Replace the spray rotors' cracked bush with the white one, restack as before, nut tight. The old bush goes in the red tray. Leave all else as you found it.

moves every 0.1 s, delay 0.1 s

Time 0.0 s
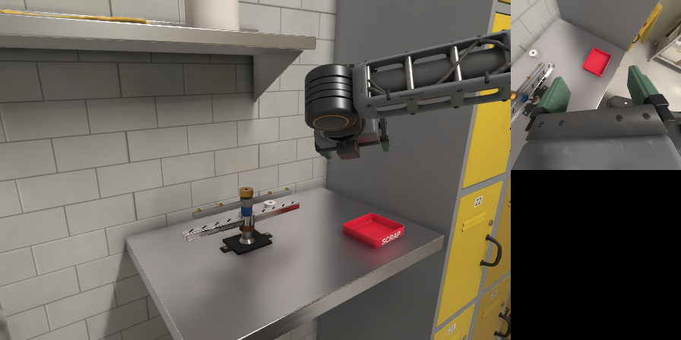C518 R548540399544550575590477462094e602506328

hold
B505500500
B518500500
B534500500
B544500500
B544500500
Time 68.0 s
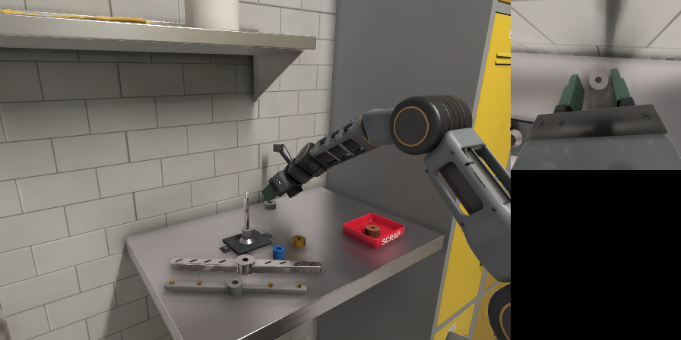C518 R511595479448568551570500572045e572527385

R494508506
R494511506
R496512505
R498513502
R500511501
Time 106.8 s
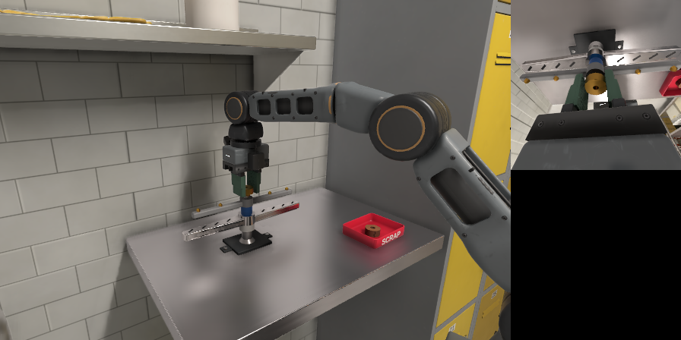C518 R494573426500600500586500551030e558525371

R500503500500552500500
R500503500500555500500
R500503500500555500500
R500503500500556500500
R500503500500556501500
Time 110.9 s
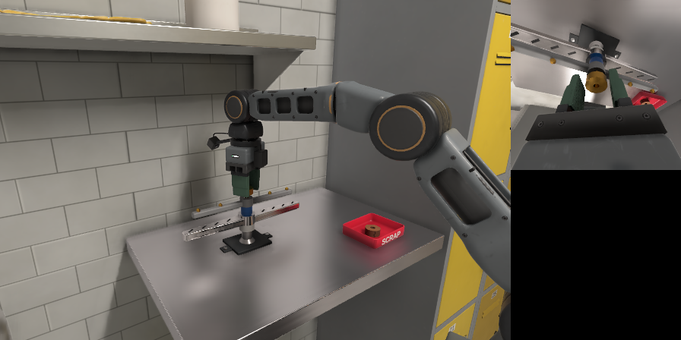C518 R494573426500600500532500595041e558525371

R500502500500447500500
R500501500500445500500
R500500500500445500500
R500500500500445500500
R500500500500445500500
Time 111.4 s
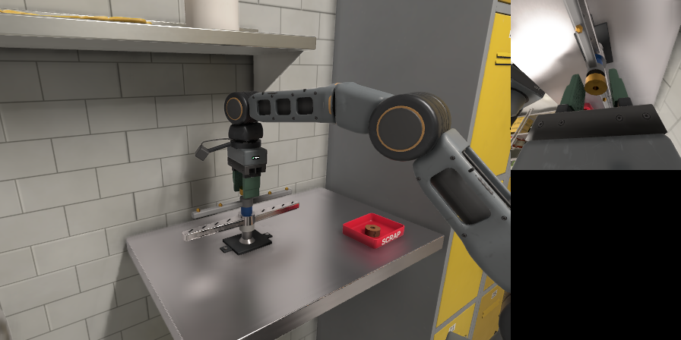C518 R494574426500600500437500578041e558525371

R500500500501445500500
R500500500501445500500
R500500500500444499500
R500500500500444499500
R500500500500445500500
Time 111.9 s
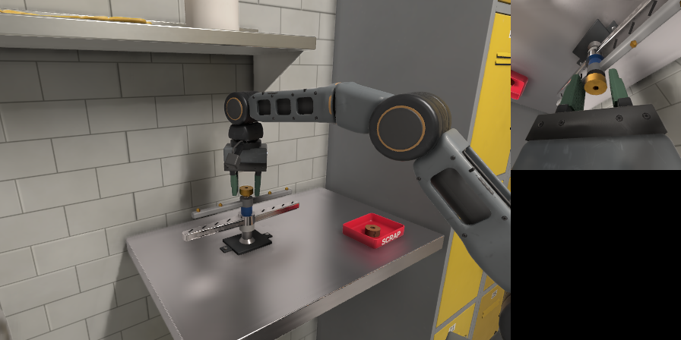C518 R494574426500600500401500485041e557525371

R500499500500445500500
R500500500500445500500
R500500500500445500500
R500500500500445500500
R500500500500445500500
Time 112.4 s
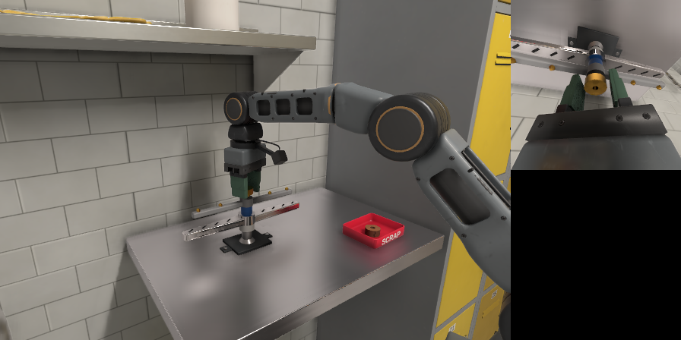C518 R494574426500600500454500411041e557525371

R500500500501445500500
R500499500501445500500
R500500500500445500500
R500501500500445500500
R501500500500445500500
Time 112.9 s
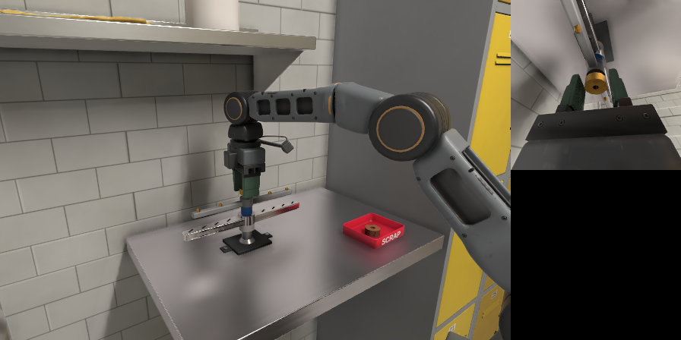C518 R494574426500600500561500421041e557525371

R500499500500445500500
R500500500500445500500
R500500500501445500500
R500500500501445500500
R500500500500449500500
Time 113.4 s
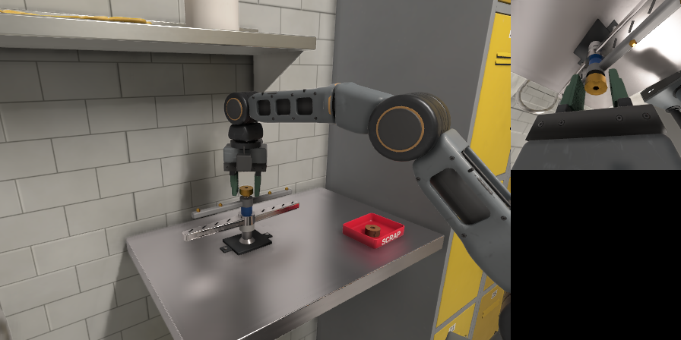C518 R494574426500600500599500512041e558525371

R500500500500456500500
R500500500500469500500
R500500500500486500500
hold
hold
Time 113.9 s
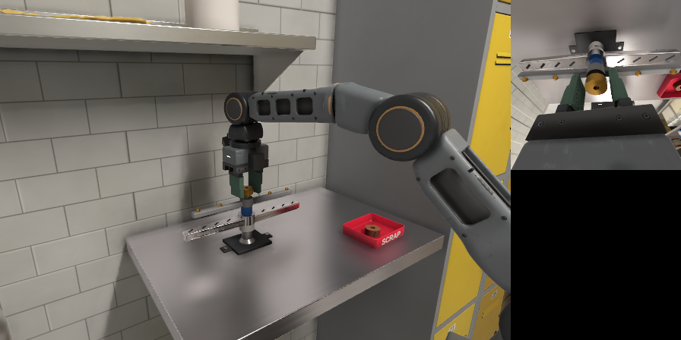C518 R494574426500600500577500564041e557525371

R500500500500500500460
R500500500
hold
hold
hold
hold
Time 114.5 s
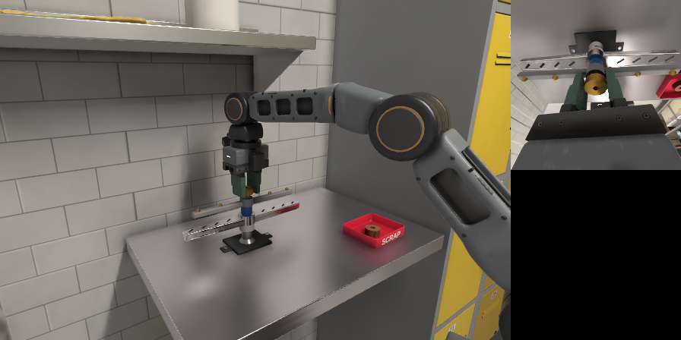C518 R494574426500600500577500564032e557525371

R500500500500503500500
R500500500500516500500
R500500500500531500500
R500500500500543500500
R500500500500551500500
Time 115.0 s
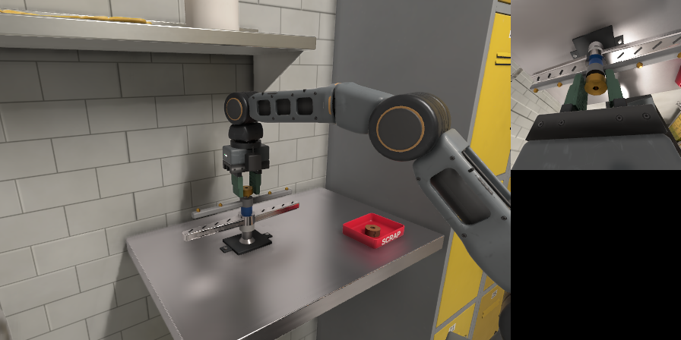C518 R494574426500600500593500536032e557525371

R500500500500554500500
R500500500500555500500
R500500500500555500500
R500500500500555500500
R500500500500555500500
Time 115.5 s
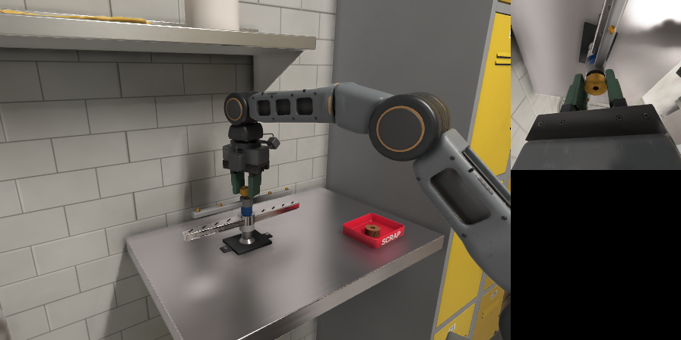C518 R494574426500600500580500440032e557525371

R500500500500555501500
R500500500500555501500
R500500500500555501500
R500500500500556501500
R500500500500555501500
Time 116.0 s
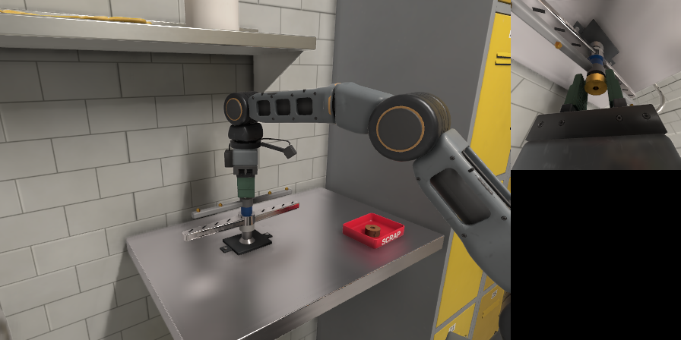C518 R494574426500600500478500402032e557525371

R500500500500555501500
R500500500500555501500
R500500500500556501500
R500500500500555501500
R500500500500555501500
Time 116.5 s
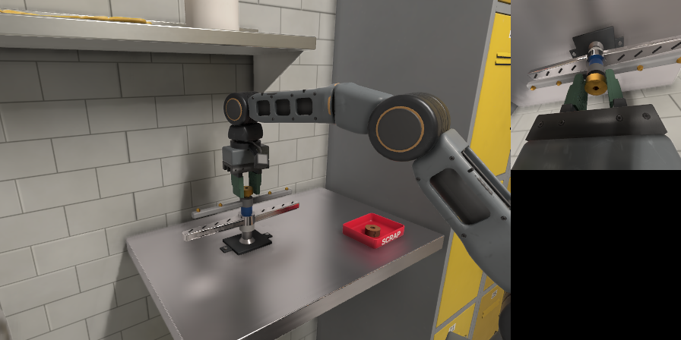C518 R494574426501600500405501469032e557525371

R500500500500555501500
R500500500500555501500
R500500500500555501500
R500500500500556501500
R500500500500556501500
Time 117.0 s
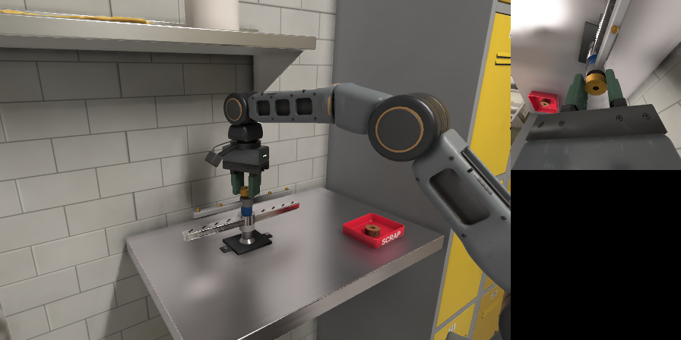C518 R494574426500600500419501558032e557525371

R500500500500555501500
R500500500500555500500
R500500500500555500500
R500500500501554500500
R500500500500547500500
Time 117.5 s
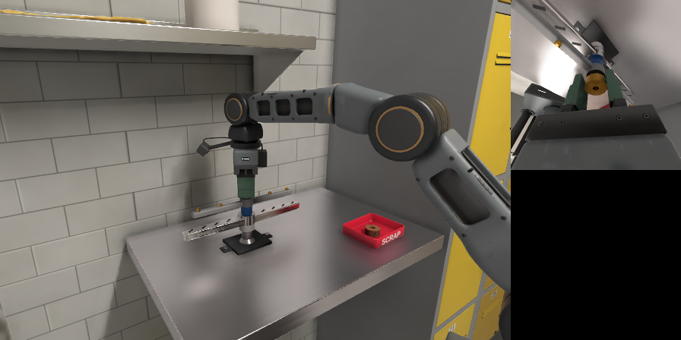C518 R494574426500600500509500600032e557525371

R500500500500538500500
R500500500500522500500
hold
R500500500500501500500
hold
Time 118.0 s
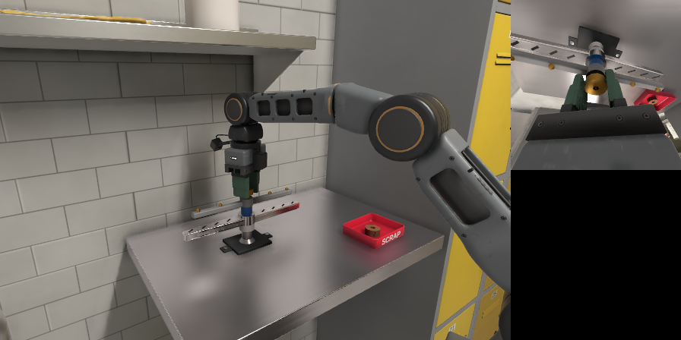C518 R494574426500600500553500585032e557525371

R500500500500500500510
hold
hold
hold
R500500500500497500500
R500499500500485500500
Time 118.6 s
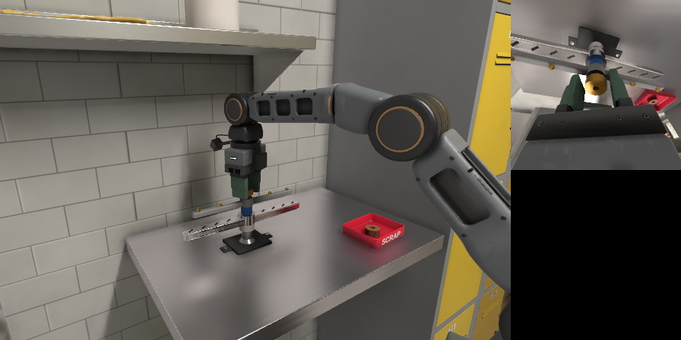C518 R494574426500600500551500586042e557525371

R500499500501470500500
R500500500501457500500
R500500500500448500500
R500500500500445500500
R500500500500445500500
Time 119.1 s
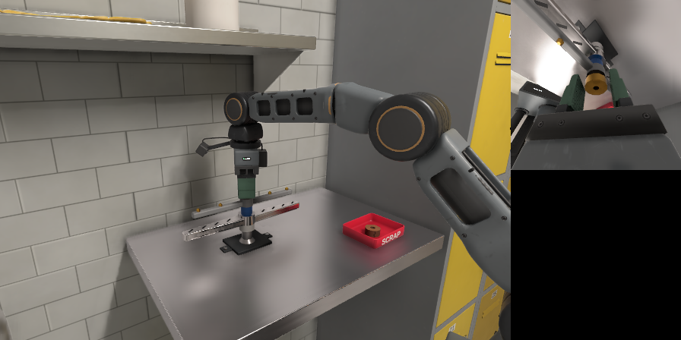C518 R494574426500600500473500596042e558525371

R500500500500445500500
R500500500500445500500
R501500500500445500500
R500500500500445500500
R500500500501445500500
